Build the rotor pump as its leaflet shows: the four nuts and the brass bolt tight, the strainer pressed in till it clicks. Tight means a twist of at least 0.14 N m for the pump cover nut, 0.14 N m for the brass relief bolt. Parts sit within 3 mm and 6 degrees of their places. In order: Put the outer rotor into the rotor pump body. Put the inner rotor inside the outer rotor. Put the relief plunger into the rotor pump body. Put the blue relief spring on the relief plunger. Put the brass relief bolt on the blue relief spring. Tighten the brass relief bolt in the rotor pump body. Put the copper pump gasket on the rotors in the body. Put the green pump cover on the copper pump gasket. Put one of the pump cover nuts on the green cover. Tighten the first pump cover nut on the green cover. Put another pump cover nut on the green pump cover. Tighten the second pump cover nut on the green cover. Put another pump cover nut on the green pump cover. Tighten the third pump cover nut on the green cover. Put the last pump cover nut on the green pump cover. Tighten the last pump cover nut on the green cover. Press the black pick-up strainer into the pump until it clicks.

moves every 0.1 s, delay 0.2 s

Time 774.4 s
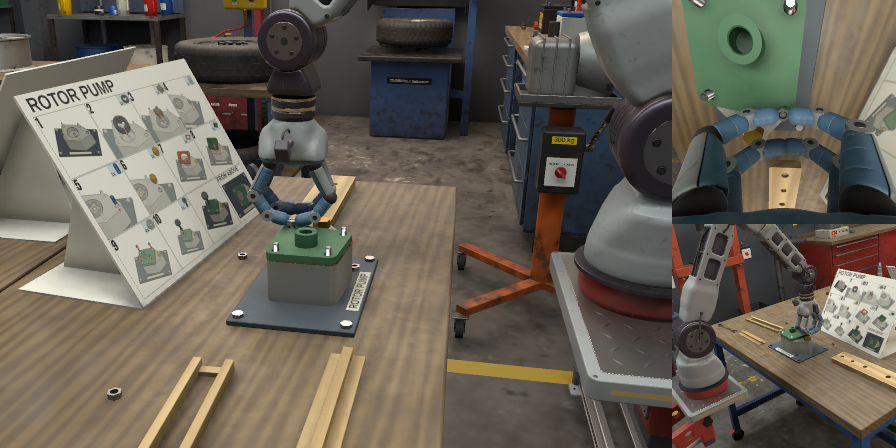C521 R486587477500600500405500531008t519488631i518512630m482506628r482495627e550455461

R505500492500559500500t500504498i500495497m500498499r500501499
R503500494500538500500t500501499i500498499m500499499r500501499
R500500497500512500500t500499501i500499500m500499500r500500499
R498500502500478500500i500499500m500501500
R495500505501453500500t500498500i500500499r500499500
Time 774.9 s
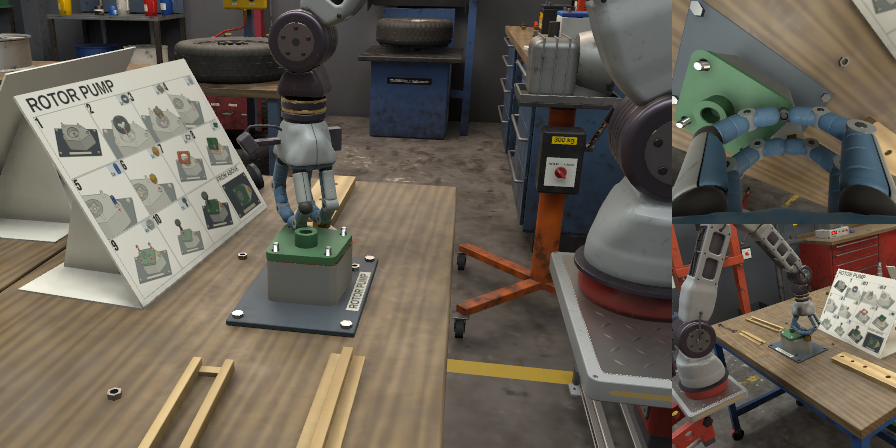C521 R489586474500600500464500593009t519488630i518513630m482507628r482494628e552454460

R494500507501440500500i500501500m500501500
R493500506501437499500t500497500i500502500m500502500r500498500
R492500504501437499500i500503500m500502500
R490500502500437500500i500502500r500498500
R490500499500437500500i500500499m500504501r500496501
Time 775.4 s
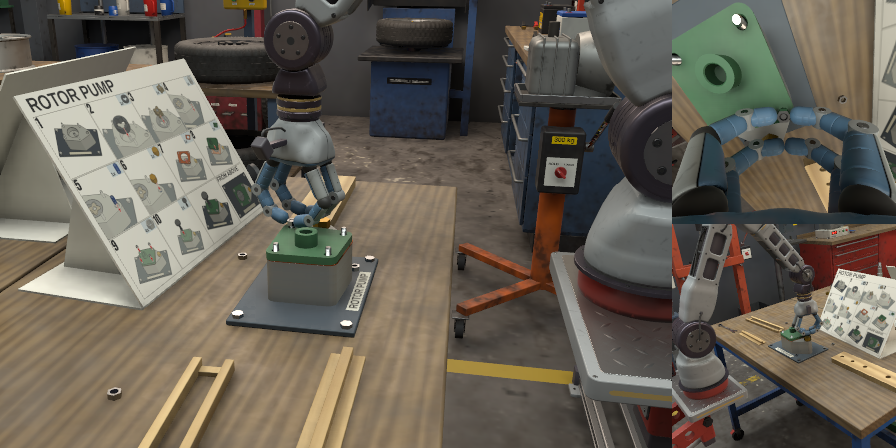C521 R486586476500600500403500523015t519485630i518515631m482509628r482492628e550455461

R491501498501437500500t500501500i500499500m500504502r500495502
R492500495501437500500m500504502
R493500494501437500500r500497502
R494500492501437500500
R495500491501437500500m500501500
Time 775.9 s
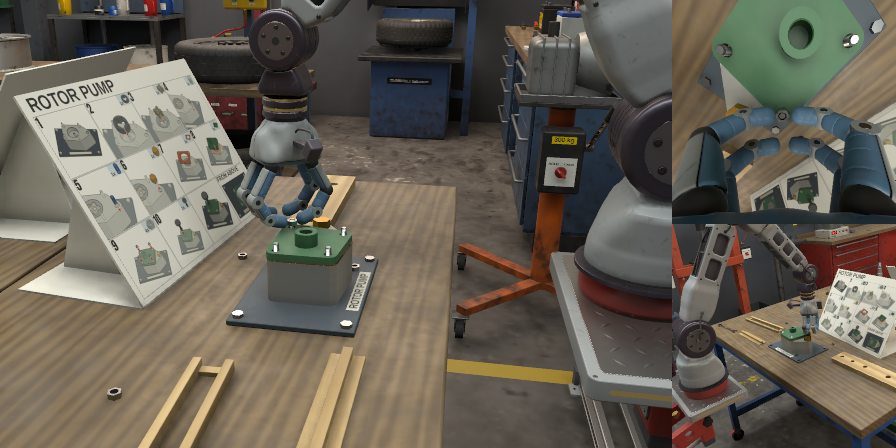C521 R482586475500600500428500431014t519485631i518515630m482513630r482487629e547456461

R498500491500437499500
R499500491500441499500
R500500494500461500500
hold
hold
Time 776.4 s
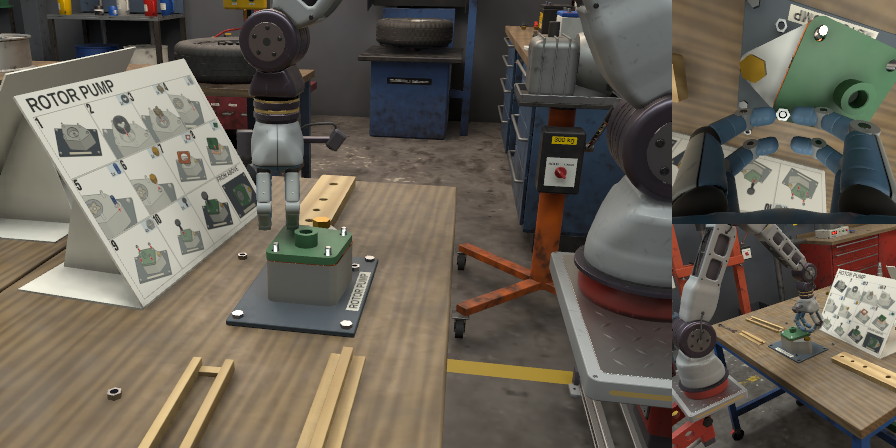C521 R480586471500600500529499404014t519485631i518515630m482515630r482486630e546457459

R500500500500500500500
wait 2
R500501500t500502500i500498500m500499500r500502500
R500502501501504500500t500505500i500495500m500495500r500504500
R500501504500525500500t500501500i500499500m500499500r500501500
R500500507500547500500t500504497i500493496m500494496r500506496
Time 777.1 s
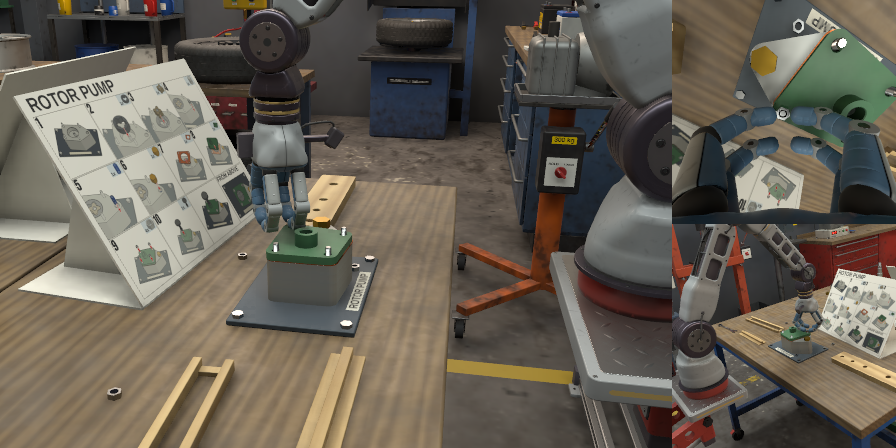C521 R480587471500600500527500404010t519487631i518513631m482512630r482488631e546457459

R502501509499560500500t500510492i500485489m500486490r500515490
R503501509500563500500t500515489i500478484m500480485r500521485
R505500508500564500500t500515490i500481487m500486491r500515490
R507500506500563500500t499515491i500480488m500486492r500514492
R509500505499563501500t499514492i500481489m500487493r500513493
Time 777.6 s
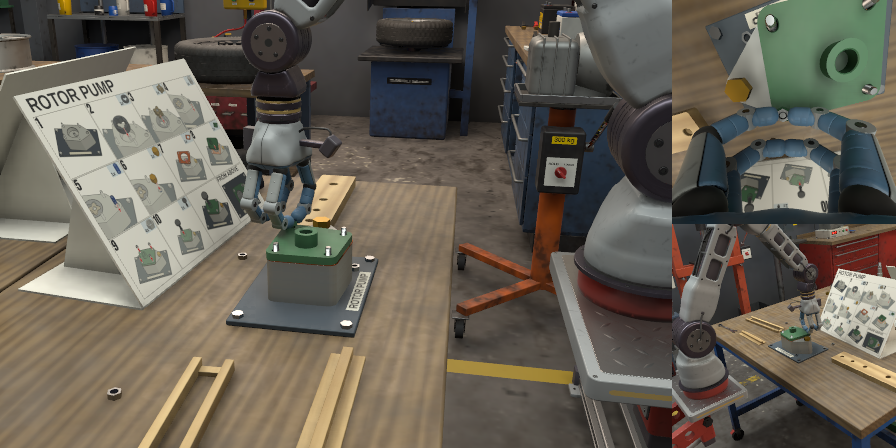C521 R481587475501600500438501422008t519488630i518511629m482506625r482495626e547457461

R509500503499563501500i500482490m500488494r500512493
R510501501500564500500t500512493i500484491m500490495r500510494
R510501498500563500500t500510494i500487493m500493496r500507496
R509501496500563500500t500508495i500489494m500495497r500505497
R508501494499563500500t500507496i500491496m500497499r500503498
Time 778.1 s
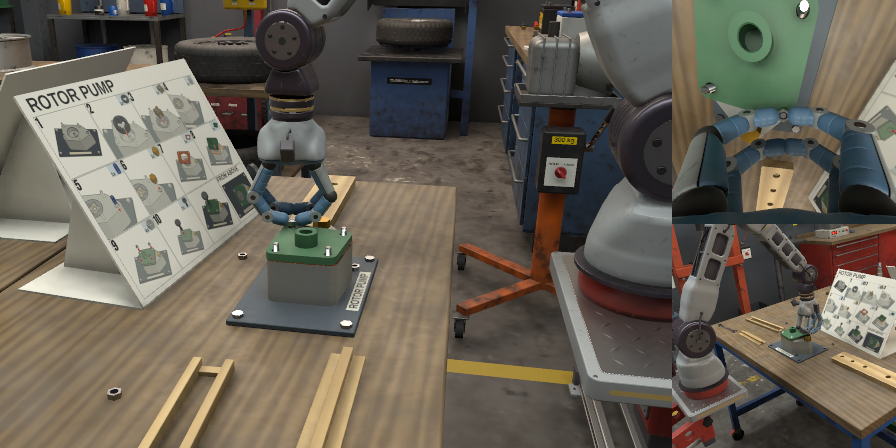C521 R486587477500600500405500531008t518488630i518512630m482506627r482495627e550455461

R507501492499563500500t500506497i500492497m500498500r500502499
R505501492500559500500t500504498i500494498m500499500r500501500
R503501494500538500500t500501499i500498499
R501501498500511500500t500499500i500499499m500500499r500501499
R498501502500478500500i500500499m500500499r500500499
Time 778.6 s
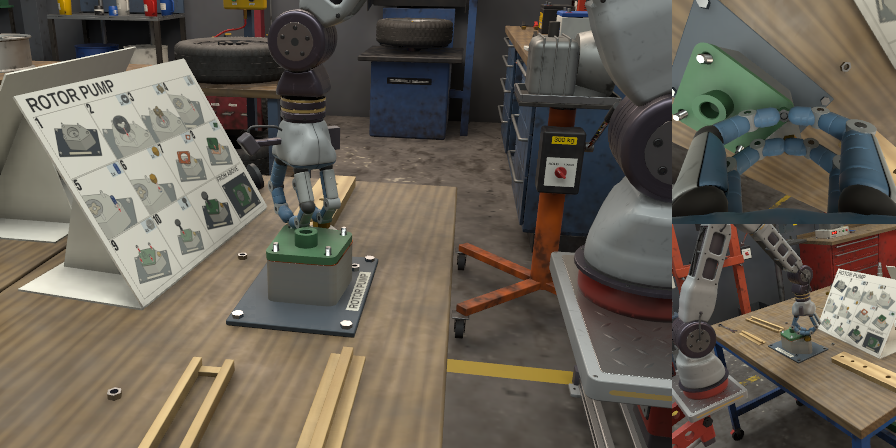C521 R489587474500600500464500593009t518488630i518513630m482507628r482494628e552454460

R496500505501453500500t500498500m500501499r500499499
R493500506501440500500i500501500
R492500506501437499500t500497500i500502500m500502500r500498500
R491501504501437499500i500502500m500502500r500498500
R491500502500437500500i500501500
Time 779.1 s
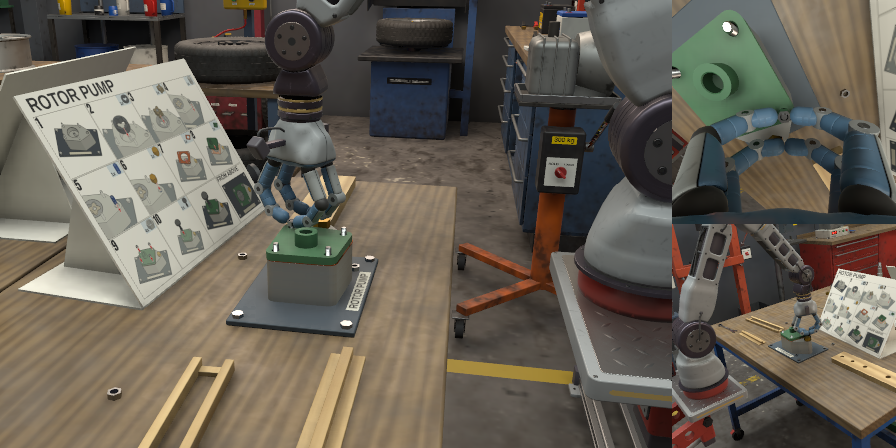C521 R487587476500600500410500543013t518486630i518515630m482508627r482492627e550455461

R491500499500437500500i500499500m500503501r500497501
R491500498501437500500m500504502r500496502
R491500495501437500500t500501500m500504502r500495502
R493500494501437500500i500500501m500503502
R494500492501437500500r500498501
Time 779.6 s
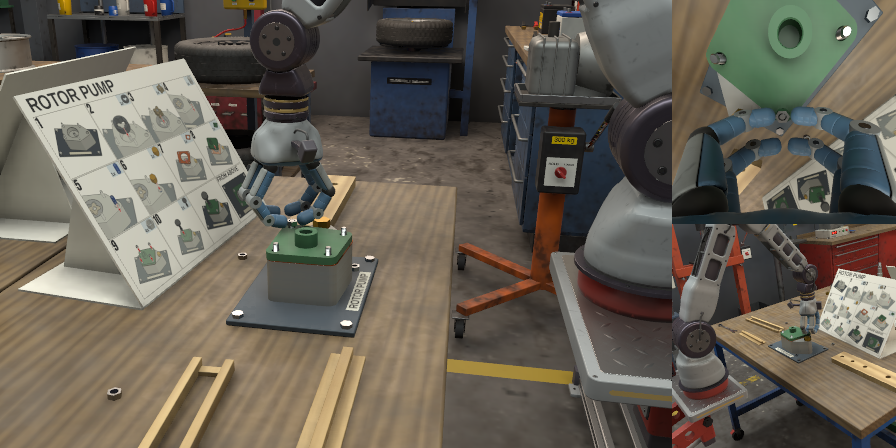C521 R482587475500600500428500430014t518484630i518515630m482513629r482487629e547456461

R496500492501437500500t501500500
R498500491500437499500
R499500491500441499500t500501500i500498500m500499501r500501501
R500501494500461500500i500495500m500496501r500504501
R500501498500488500500t500505498i500494497m500495498r500505498
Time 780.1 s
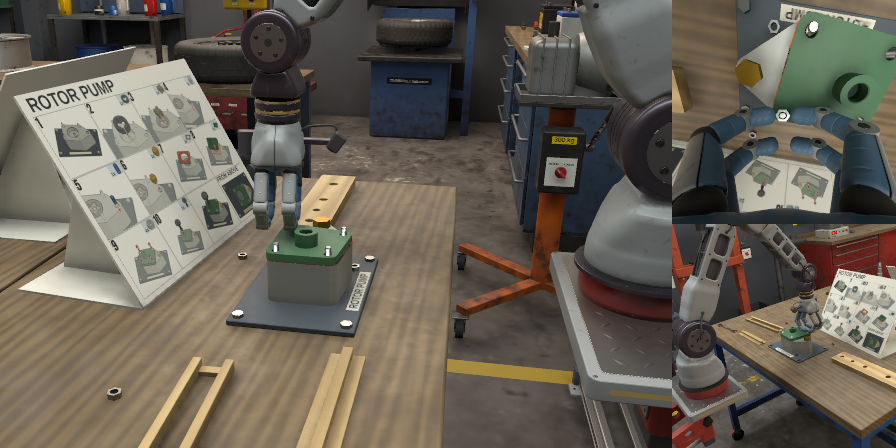C521 R480587471500600500518500402014t519485631i518515631m482514630r482486630e546457459

R500500503500522500500t500511494i500486491m500486491r500514491
R500500507500548500500t500516490i500479484m500480485r500520485
R501500509500561501500i500479485
R503500509499563500500t500516490i500479487m500485491r500515491
R505500508499563500500t500514491i500481488m500487492r500514492
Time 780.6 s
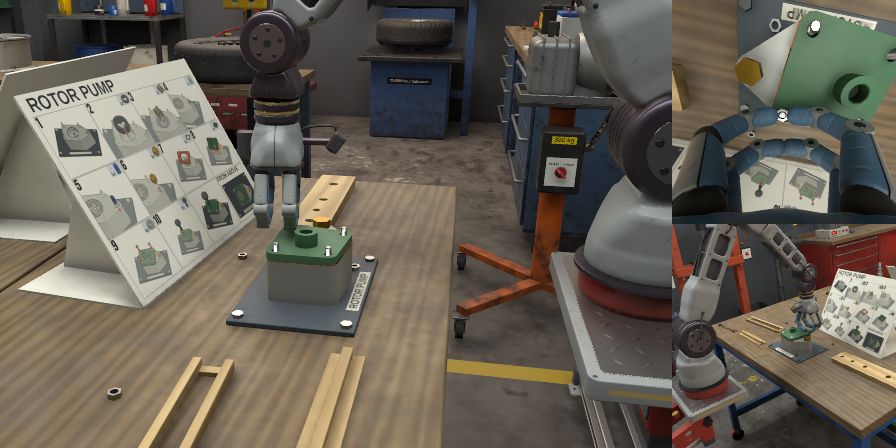C521 R480587473500600500478500402008t518487630i518511629m482506626r482494626e546457460

R507501507499564500500t500513492i500483490m500488494r500512494
R509501505500564500500t500511493i500485492m500491495r500509495
R510501503500564500500t500510494i500488493m500493496r500507496
R510501500500563500500t500508495i500490495m500495497r500505497
R510501498499563500500t500507496i500491496m500496498r500503498
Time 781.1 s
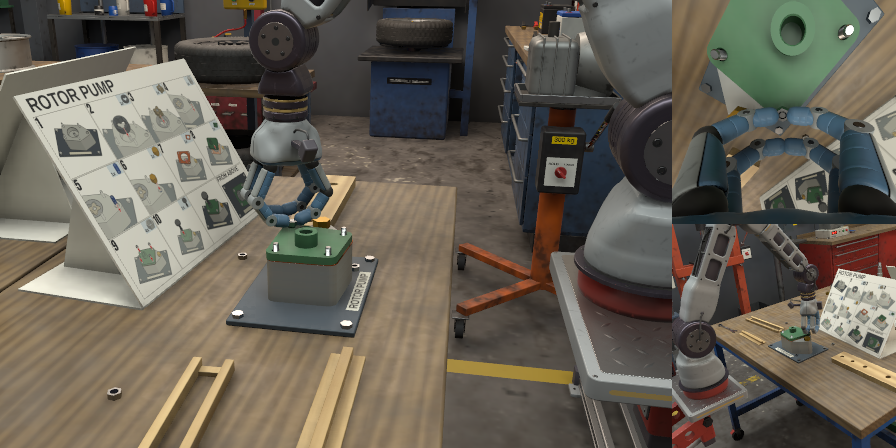C521 R484587477500600500403500476008t518488631i518511630m482506628r482494628e548456461

R510501496499564500500i500492497m500497499
R509501494500564500500t500506497i500493497m500498499r500502499
R507501492500563500500i500493497m500499499r500501499
R505501492499559500500t500504498i500495497
R503501494499539500500t500501499i500498499m500499500r500501500
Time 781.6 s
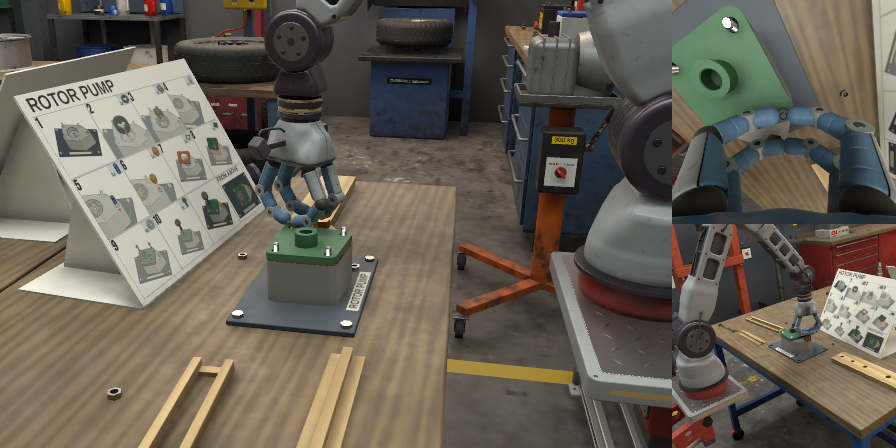C521 R488587475500600500435500576008t518488630i518512631m482506628r482493628e551454460

R501501497500512500500t500499500i500499500m500500501r500501500
R498500502501478500500i500499500m500501500r500499500
R496500506501453499500t500498501i500500499
R494501507501440499500t500498500i500500499m500501499r500499499
R493501505501437499500t500496500i500502500m500503500r500497500
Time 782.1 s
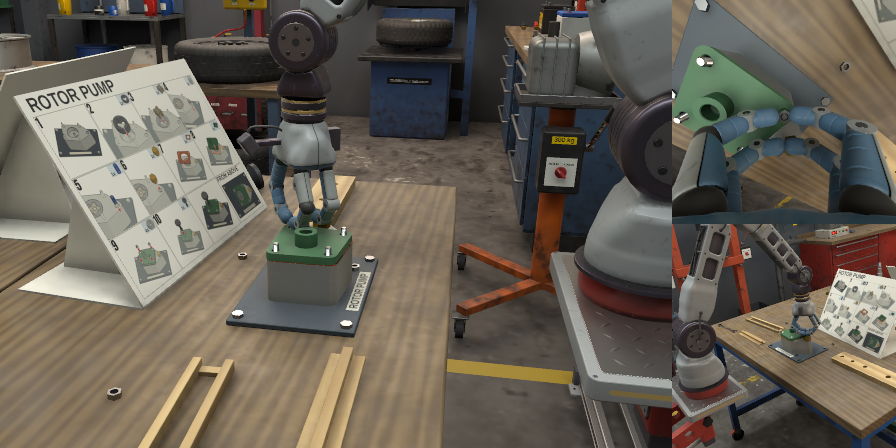C521 R488587475500600500437500578010t518487630i518514631m482507628r482492628e551454460

R492500503501437500500i500503500
R491500502500437500500
R490500500500437500500t500501500i500501500m500503501r500497501
R490500498501436500500i500499500m500504502r500496502
R491499495501436500500
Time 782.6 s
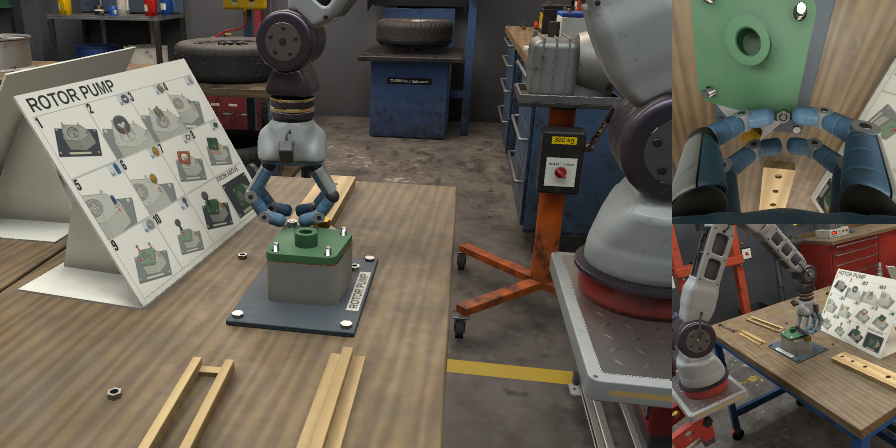C521 R484587476500600500402500479017t518484630i518516631m482511628r482489628e548456461

R493500495501441500500
R496501496500462500500
R499500498500484500500t501501500m500501500
hold
hold
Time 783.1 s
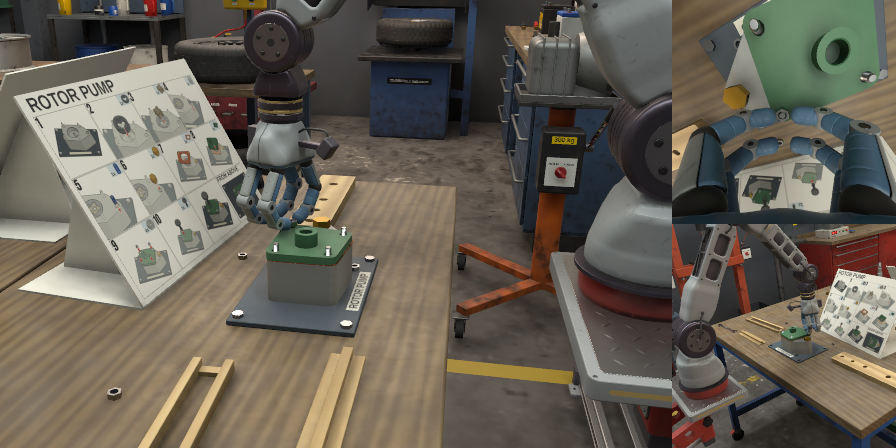C521 R481587475500600500446500416014t518485630i518515630m482514630r482486630e547457460

R498500497500476500500
R497500493501452500500
R498500490501439500500
R500500491501442500500i500498500m500499500r500501500
R500501494500461500500i500495500m500496501r500504501
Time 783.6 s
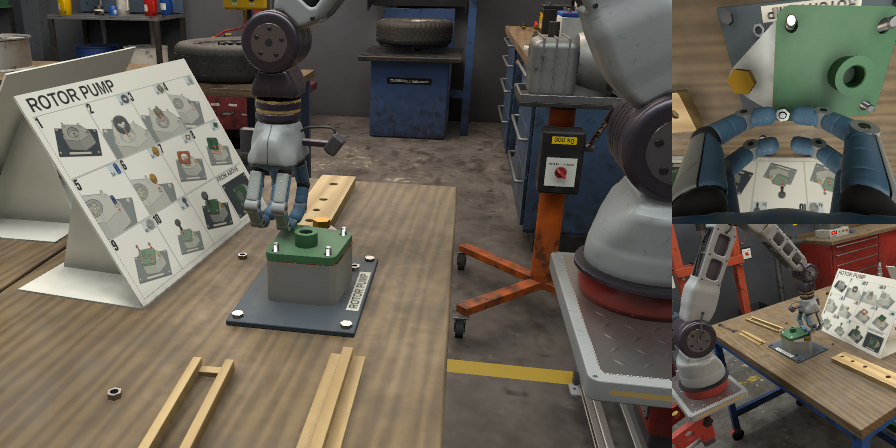C521 R480587472500600500497500400014t519485631i518515630m482515630r482486630e546457459

R500502498500488500500i500499500m500499500r500501500
R500501503500522500500t500506497i500493496m500493496r500507496
R500500508500547500500t500513493i500484490m500485490r500515490
R501500510499560500500t500517489i500477483m500478484r500522484
R503500509499563500500i500479485m500484489r500516489
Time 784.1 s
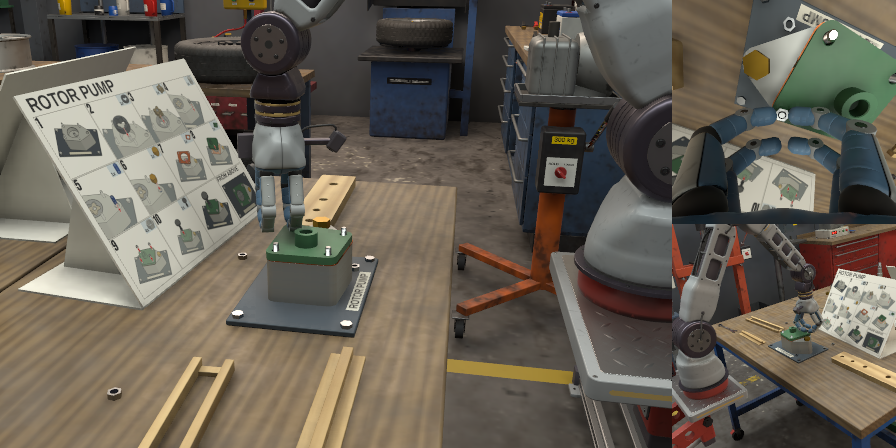C521 R480587472500600500500500400009t519487630i518511629m482507627r482494627e546457459

R505500508499564500500t499516490i500479486m500484490r500516490
R507500506500563500500t499514491i500481488m500487493r500513493
R508500505500563500500t499513492i500482490m500489494r500511494
R509501503499563500500t500511493i500485491m500491495r500509495
R510501501499564500500t500509494i500487493m500493496r500506496
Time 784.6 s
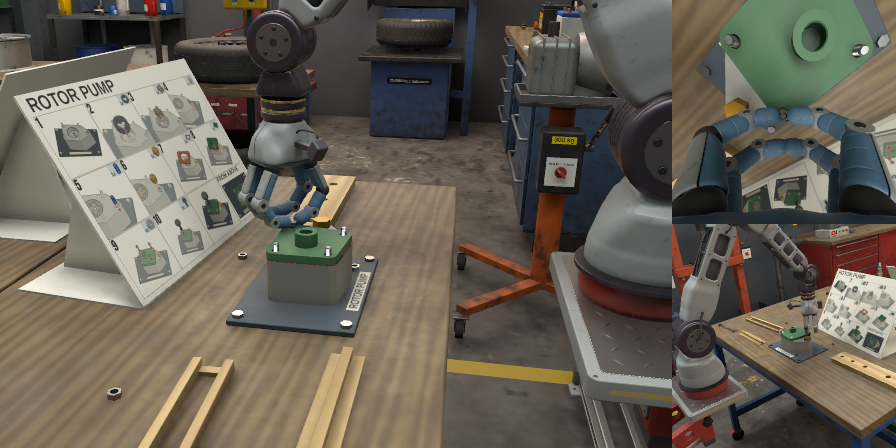C521 R483587476500600500410500456008t518488630i518511630m482506627r482495627e548456461

R510501499500563500500t500508496i500490495m500495498r500504498
R509501496500563500500t500507496i500491496m500497499r500503499
R508501494500563500500t500506496i500492496r500502499
R507501492499563500500t500505497i500493497m500498499
R505501492499559500500t500504498i500495498m500499499r500501500
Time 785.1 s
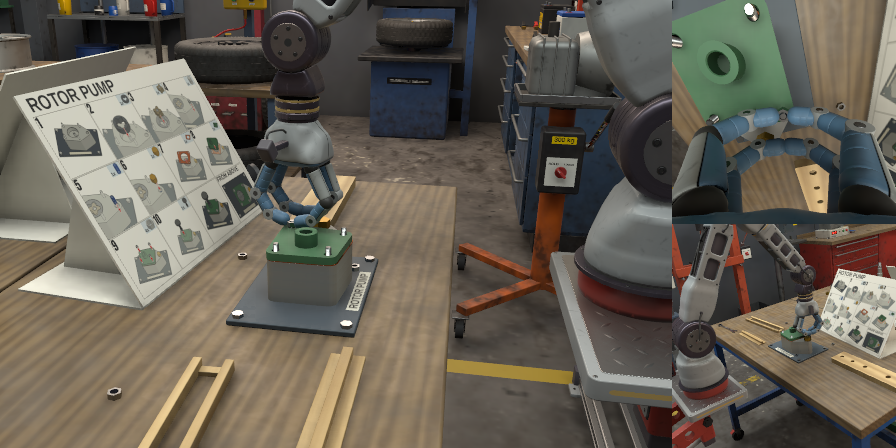C521 R488587476500600500428500569008t518488630i518512630m482506628r482494628e550455461

R503501494500538500500t500501500i500498500r500501500
R501501497500511500500t500499500i500499500m500499500r500501500
R498500502500478500500t500499500i500500499m500501500r500500499
R496500506501453500500t500498500i500500499r500499500
R494500506501439500500i500501500m500501500
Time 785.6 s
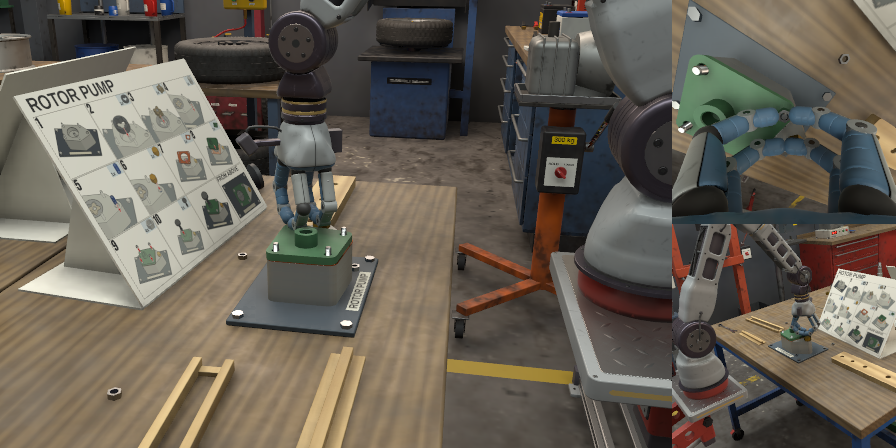C521 R488587474500600500446500584010t518487630i518513630m482508628r482493628e551454460

R492500505501437499500t500497500i500502500m500503500r500497500
R491500504501437499500i500502500
R491500502501437500500t500499500m500503500r500497500
R491500500500437500500i500500501m500504501r500496501
R491500497500437500500i500499500m500504502r500496502
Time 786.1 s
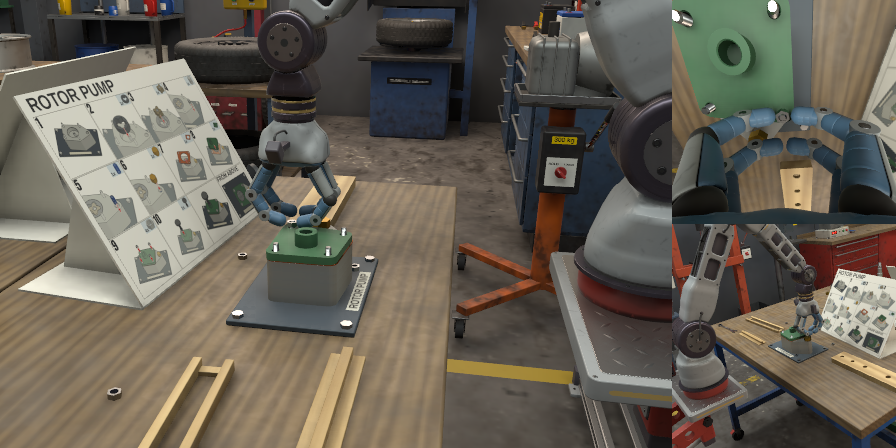C521 R485587476500600500400500501016t518484630i518516630m482511628r482490628e549456461

R491500495501437500500t500501500r500496502
R493500494501437500500
R494501493501437500500
R496500491501437500500
R498500490501437500500
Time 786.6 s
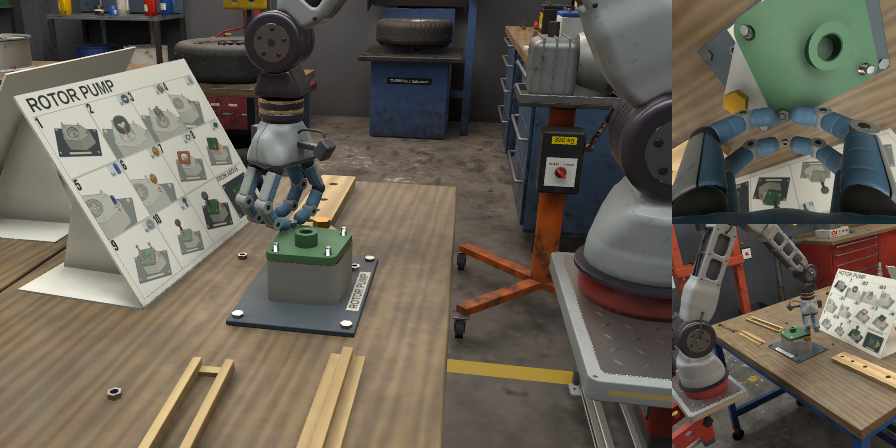C521 R481587474500600500465500407014t518485631i518515630m482514630r482486630e546457460

R499500491500441500500i500499500m500499500r500501500
R500501494500461500500i500495500m500496500r500504500
R500501498500488500500t500505498i500494498m500494498r500505498
R500501504500522500500t500511494i500486492m500486492r500513492
R500500508500548500500t500516490i500480485m500480486r500520486
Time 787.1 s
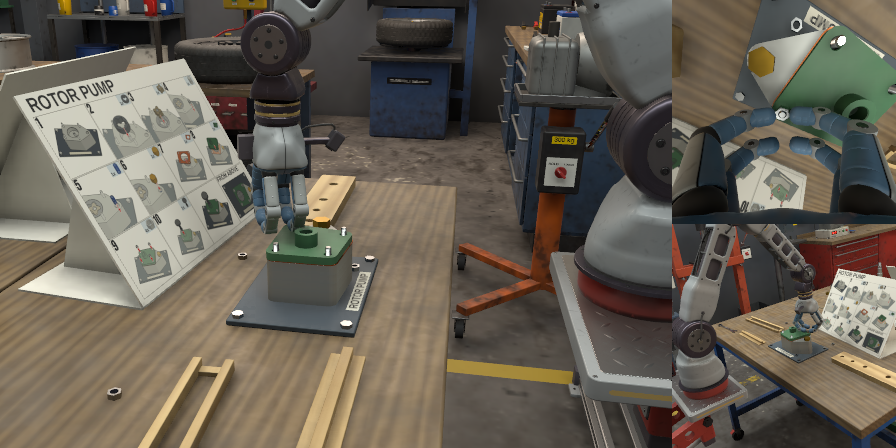C521 R480587471500600500527500404009t518486630i518512630m482510629r482490629e546457459

R501500509499560500500t501516490i500478484m500483488r500517488
R503500509499563500500t501516490i500478485m500485491r500515491
R506500508499564500500t500515491i500480487m500487492r500514492
R508500506500564500500t500513492i500482489m500489493r500512494
R509500504499563500500t500512493i500485491m500491495r500509495
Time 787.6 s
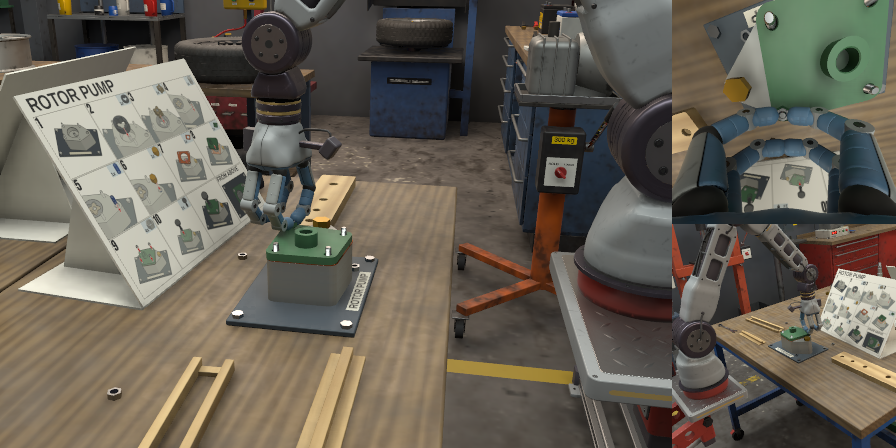C521 R482587476500600500429500429007t518488630i518511630m482505627r482494627e546457461

R510501503499563500500t500510494i500487492m500493496r500507496
R510501500499564500500t500508495i500489494m500495497r500505498
R510501498500564500500t500507496i500491495m500497498r500503499
R509500496500563500500t500506497i500492496m500498499r500502500
R508500494499563500500i500493496m500498499r500501499
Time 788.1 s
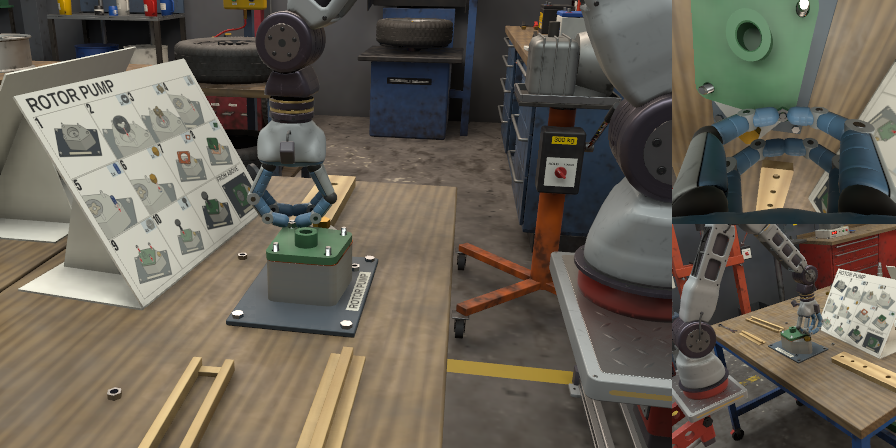C521 R486587477500600500402500521008t519488630i518511630m482506628r482494627e549455461

R507501492499563500500t500505497m500498499r500501499
R505501491500559500500t500504498i500495497m500499499r500501499
R503501494500539500500t500501500i500498500m500499500r500501500
R501500498500512500500t500499500i500499500m500501500
R498500502500478500500t500498500i500499500r500499500
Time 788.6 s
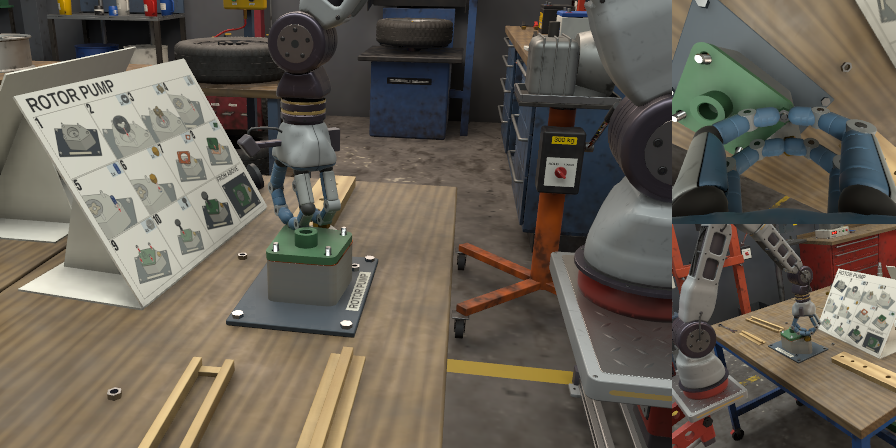C521 R489587474500600500463500593008t518489630i518513630m482507628r482493628e551454460

R496500505501453499500t500498500i500500499m500501500
R494501506501440499500i500501500m500501500r500499500
R492500506501437500500t500497500i500502500m500503500r500498500
R491500504500437500500t500498500i500502500r500498500
R491500502500441500500
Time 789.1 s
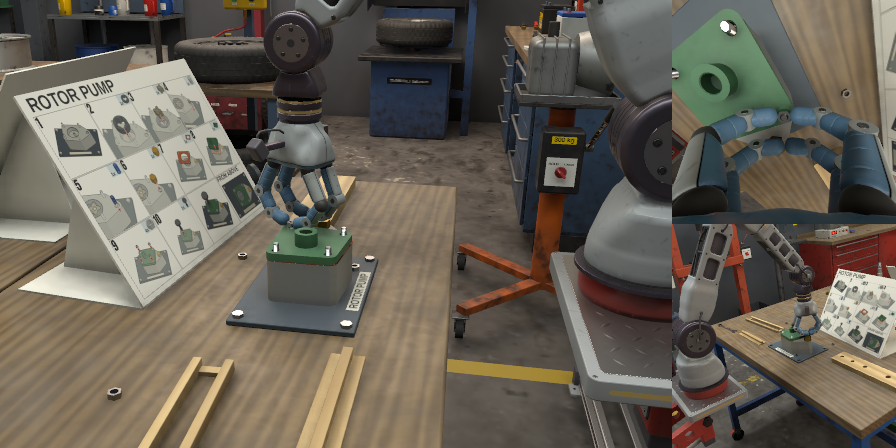C521 R487587476500600500410500544013t518486630i518514631m482509628r482492628e550455461

R494501501500461500500i500499500m500503501r500496501
R498500500501484500500i500499500m500504502r500495502
hold
Rt500501500
R500500500500496500500
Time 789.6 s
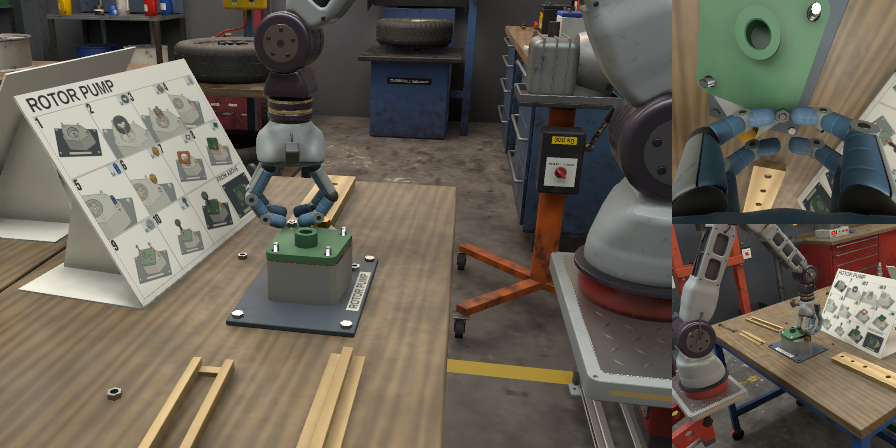C521 R484587476500600500401500489015t518484630i518515631m482513630r482487629e548456461

R497500499500475500500r500499501
R493500498500453499500
R492500496500440499500
R492500494500438500500
R494500492501437500500
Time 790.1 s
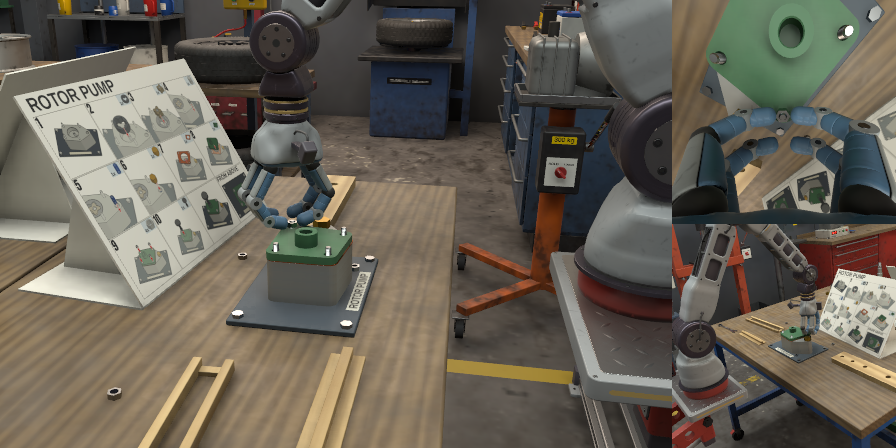C521 R482587476501600500421500439014t518485630i518515631m482514630r482486631e547457461

R496500491501437500500
R498500490501437500500
R499500491500441500500i500498500m500499500r500502500
R500500494500461500500i500495500m500496500r500505500
R500501498500488500500t500504498i500494497m500494497r500506497
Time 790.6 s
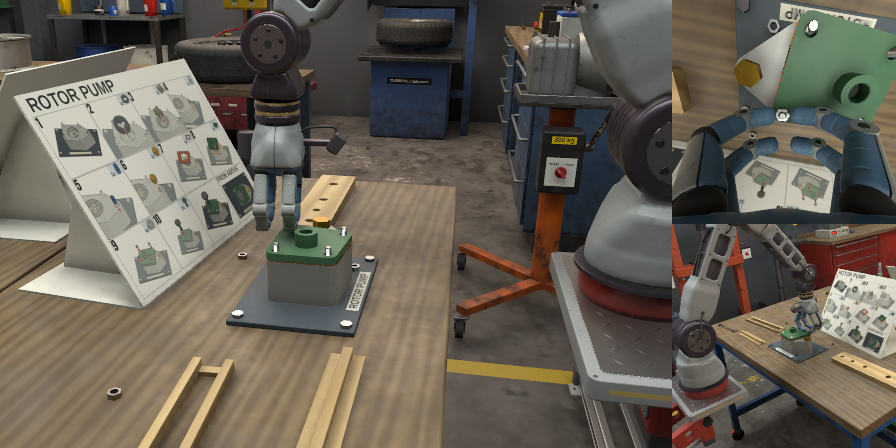C521 R480587471500600500518500402013t518485630i518514631m482514630r482486631e546457459

R500501504500522500500t500511494i500486491m500486491r500514491
R500501508500548500500t500516490i500479484m500480485r500520485
R501500509499561500500t500516490i500479485m500483489
R503500509499563500500t500516491i500478486m500485492r500516491
R505500508499563500500t500515492i500480488m500486493r500514492
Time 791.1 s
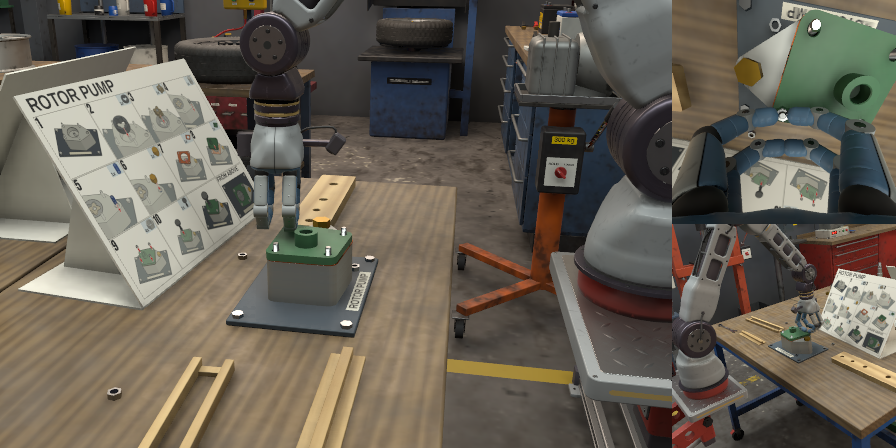C521 R480587473500600500477500403008t519487630i518511629m482506626r482494626e546457460

R507500506500563500500t500513493i500482489m500489494r500512493
R509501504500563500500t500510494i500485491m500491495r500509495
R510501503500564500500t500508495i500489493m500495497r500506497
R510501500499564500500t500507496i500491495m500497499r500503498
R510501498499563500500t500505497i500493497m500499500r500501499
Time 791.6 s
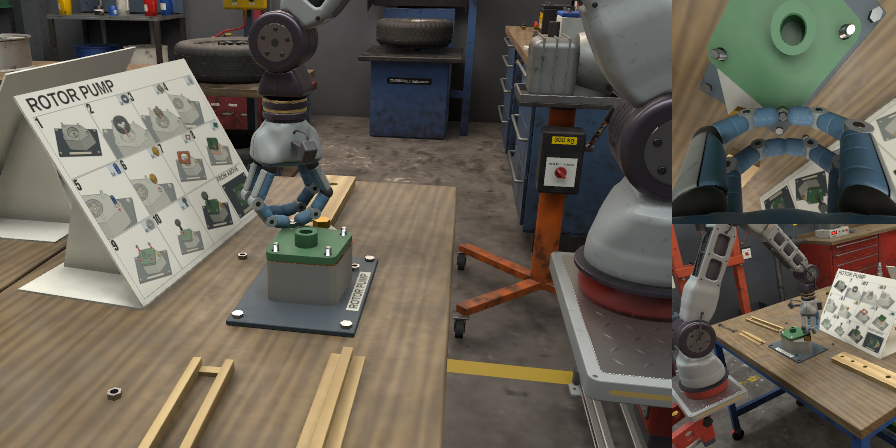C521 R484587477500600500401500488007t519488630i518511630m482506627r482494628e548456461

R510501496500563500500i500495497m500499500r500500499
R509501494500563500500t500504498m500501500r500501500
R507501492500563500500r500501500
R505501491499559500500t500503499i500495498m500499500
R503501494500538500500t500501500i500498500m500499500r500500499
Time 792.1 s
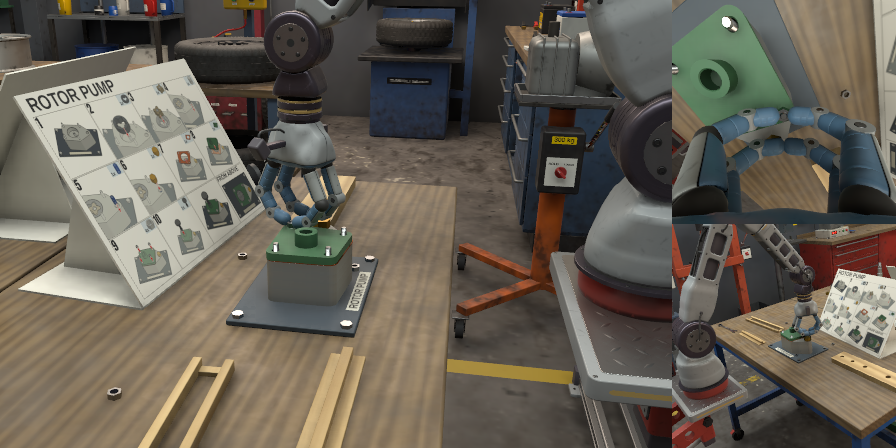C521 R488587475500600500436500577008t519488630i518512630m482507628r482493628e551454460

R501501498500512500500t500499500i500499500
R498501502500478500500i500501500m500500499r500499500
R496501505500453500500t500498500m500501500r500499500
R494500506501440500500t500498500i500501500m500502500r500498500
R493500506501437500500t500497500i500502500m500503500r500497500
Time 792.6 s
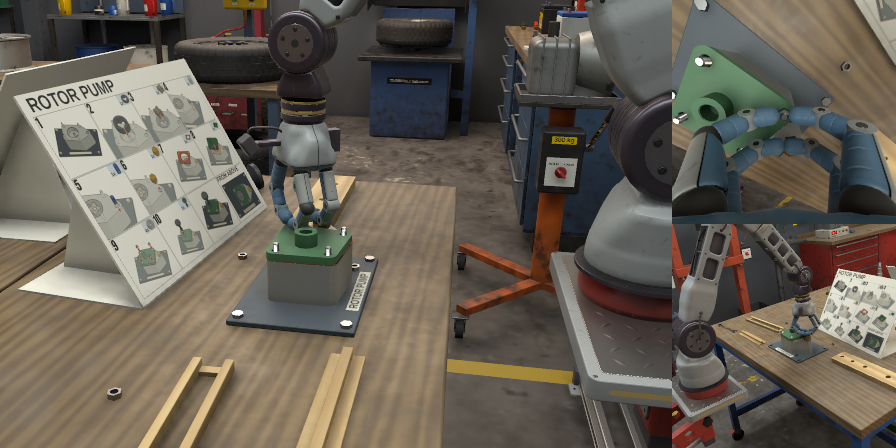C521 R488587475500600499438500578011t519487630i518514631m482507628r482492628e551454460

R492500504501436500500
R491500502501437500500t500499500i500501500m500504501r500497501
R490500499501437500500m500504502r500497502
R490500497501437499500i500499500m500504502r500497502
R491500496501437499500
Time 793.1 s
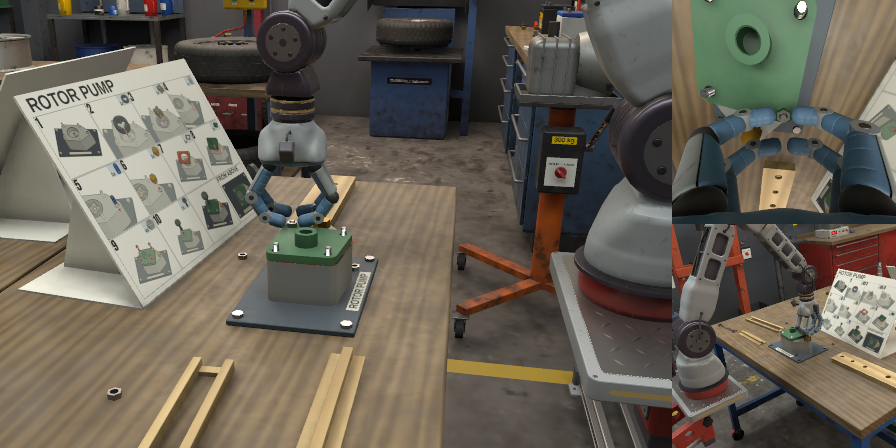C521 R483587476500600500405500468015t519485630i518516631m482512629r482488630e548456461

R493500494501437500500r500498501
R495500493500437500500t500501501
R496500491500437500500r500499500
R498500491500437500500
R499500491501441500500i500498500m500499501r500502500
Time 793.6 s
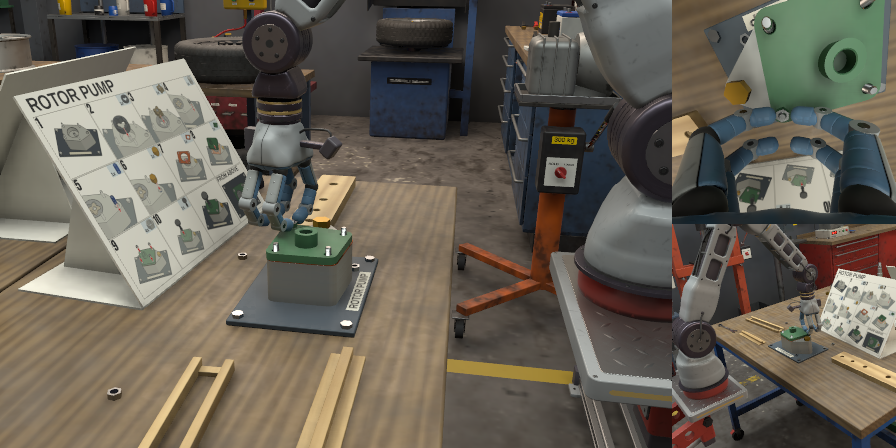C521 R481587473500600500475500403014t519485631i518515631m482514630r482485631e546457460

R500500494501461500500i500495500m500496501r500505500
R500501498500488500500t500505497i500494497m500494497r500506497
R500501504500522500500t500511493i500486491m500486491r500514491
R500501508499548500500t500516490i500479485m500480485r500520486
R501500509499561500500i500479485m500484489r500516489
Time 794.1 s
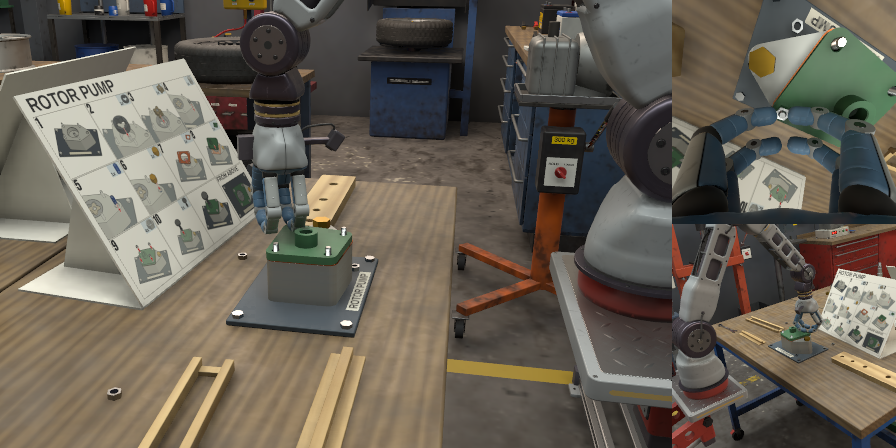C521 R480587471500600500519500402009t519487630i518512630m482507627r482493627e546457459

R503500509499563500500t500515491i500479486m500486491r500514492
R505500508500563500500t500513492i500481488m500488493r500512493
R507500506500563500500t499512493i500483490m500490494r500510495
R509500504500563500500t499510494i500486491m500492495r500507496
R510501503499563500500t500509495i500488493m500494497r500505497
